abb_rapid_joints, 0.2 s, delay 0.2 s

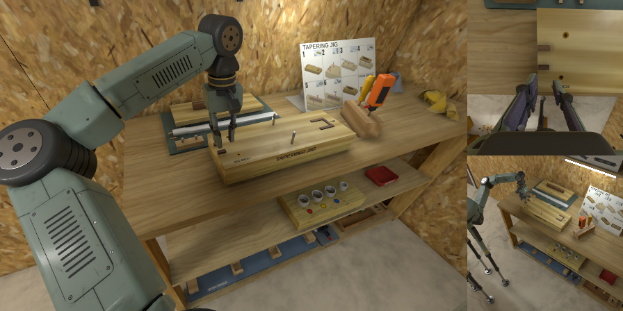R joints -26 107 70 96 69 107 106, 657 -204 146, -1 0 -100, -4 -100 0, 28. Torso joints 617. Base. Camera 232 -35 475, 68 -32 -66, -42 -91 0
MoveAbsJ [-26.1,107.4,70.1,96.1,69.2,107.0,106.3], vmax, fine, tool0;
g_MoveTo 28.0;
Set_torso [617.3];
Set_base [0.0,0.0,0.0];

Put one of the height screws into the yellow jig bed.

MoveAbsJ [-22.1,109.1,77.6,76.6,73.4,105.7,124.2], vmax, fine, tool0;
